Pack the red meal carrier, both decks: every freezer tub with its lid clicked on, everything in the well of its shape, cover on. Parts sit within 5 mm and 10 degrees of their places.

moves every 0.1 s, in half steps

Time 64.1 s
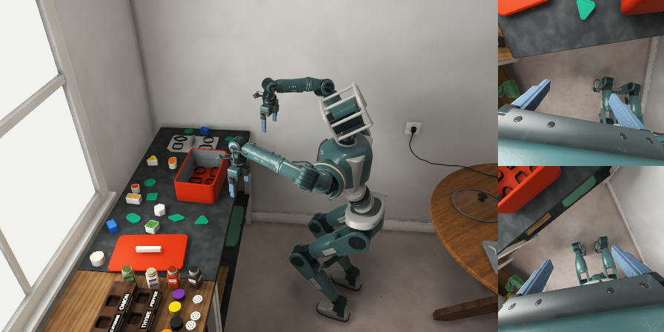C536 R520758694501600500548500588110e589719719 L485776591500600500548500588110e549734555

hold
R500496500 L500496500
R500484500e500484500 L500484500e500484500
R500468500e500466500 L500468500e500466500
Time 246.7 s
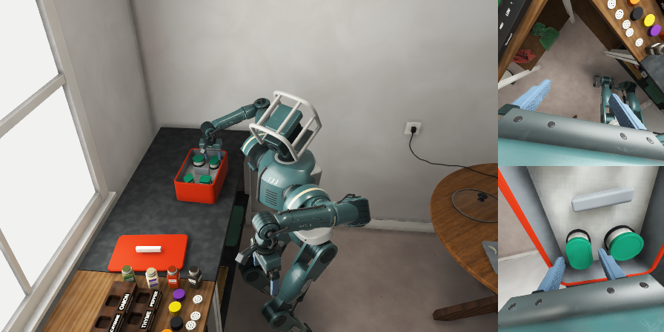C536 R446809700504597524400501510062e512744716 L507750450500600500461500592110e576709478

R457456406496466500473
R448474390494464500500
R446490384494462500500
R447500383494462498500
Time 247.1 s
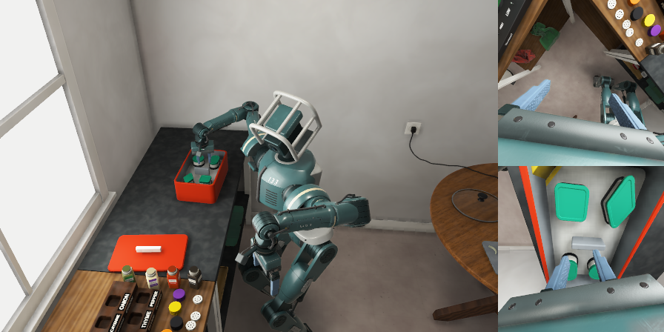C536 R435802677498598520402501483039e493749715 L507750450500600500461500592110e576709478

R448502381494462498500
R446502380494462500500
R445500382494462500500e384544445
R447500383494462498500e390536432
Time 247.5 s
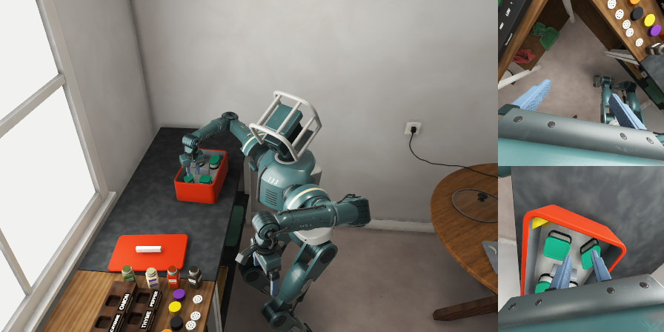C536 R423802652494599515411501455035e467759706 L507750450500600500461500592110e576709478

R448502381494462498500e397530420
R448502381494464498500e406524413
R450502382494464498500e418522410
R449502383494462498500
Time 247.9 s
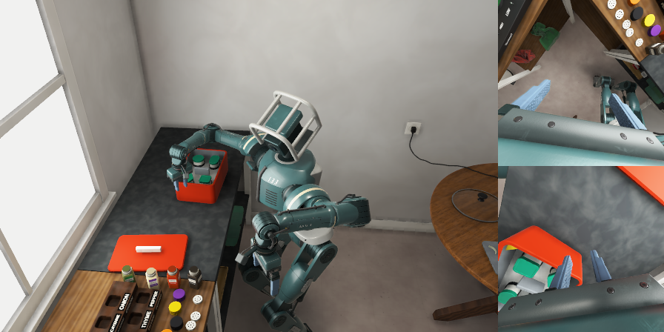C536 R412803625493599509427502432035e446764687 L507750450500600500461500592110e576709478

R448506381495462496500e436502400
R448508381497462497500e445488399
R447508383496462498500
R449512383494462498500
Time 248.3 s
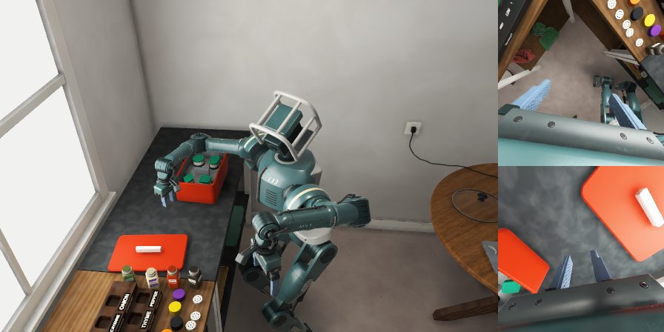C536 R401804599495600505449502414035e433764664 L507750450500600500461500592110e576709478

R449516383495462496500
R448522385497462497500
R449528388497462497500
R457536400497466497500
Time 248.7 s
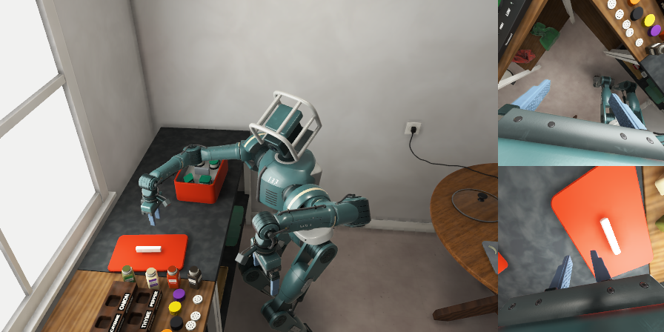C536 R390809574498600502476502403035e429764637 L507750450500600500461500592110e576709478

R460542414497470497500
R469550435496474498500
R480556459498478499500
R488544482500486500500
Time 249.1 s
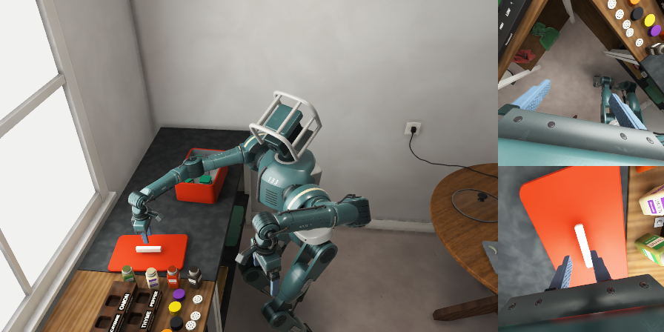C536 R384819559501600501496501400035e433765615 L507750450500600500461500592110e576709478

R493520495499494502500
hold
hold
R500506500
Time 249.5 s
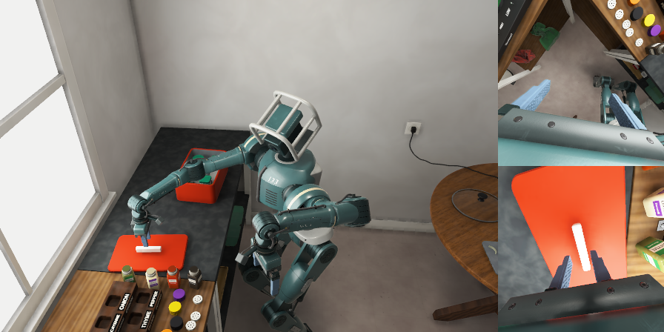C536 R383822559500600501499501400035e434766614 L507750450500600500461500592110e576709478

R500530496
R500554494
R502552496
R500536500498500499465
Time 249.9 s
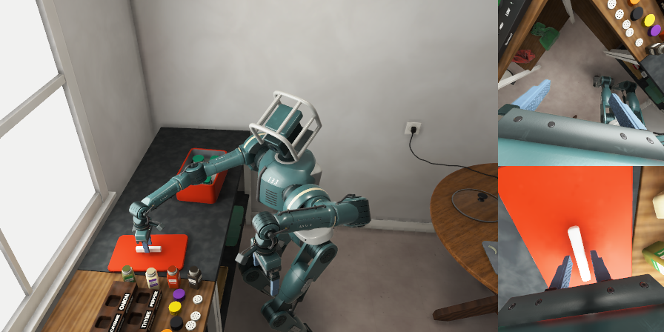C536 R384831558500600501499501400035e435770611 L507750450500600500461500592110e576709478

R500518500
R500510500500500500500
hold
hold
